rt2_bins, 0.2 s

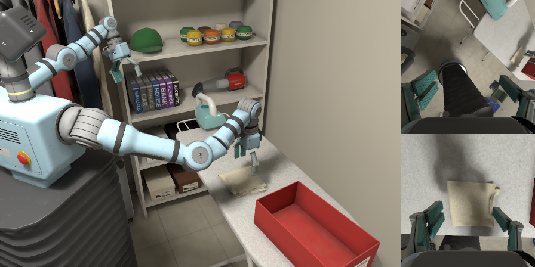R 390 -549 959, 7 0 -100, -72 -69 -5, 100. L 521 17 1164, -8 -34 -94, -12 -93 35, 120. Camera -481 -766 1624, 78 36 -52, 40 -92 -3

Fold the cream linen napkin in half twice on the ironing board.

0 131 129 129 129 127 128 43 128 128 128 128 128 128 0
